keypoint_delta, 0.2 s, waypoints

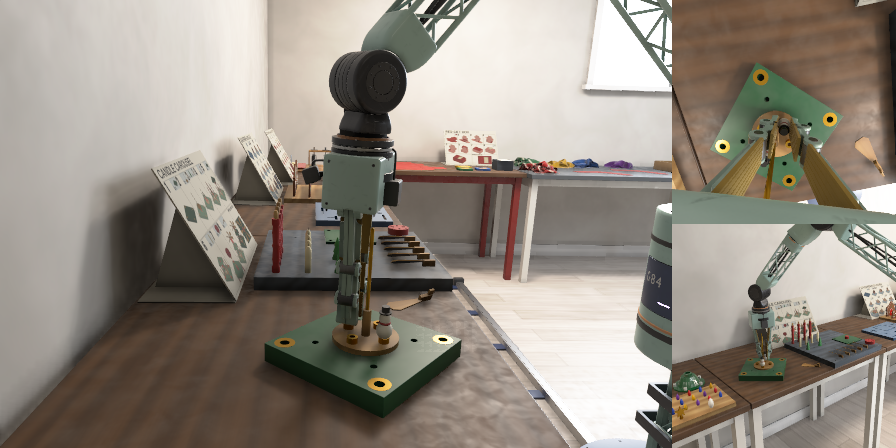R 31 300 732, -3 100 3, 28 -2 96, 22. Camera 381, 1 22 97, 100 -3 0

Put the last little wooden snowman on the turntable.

R500500500497500489504499510
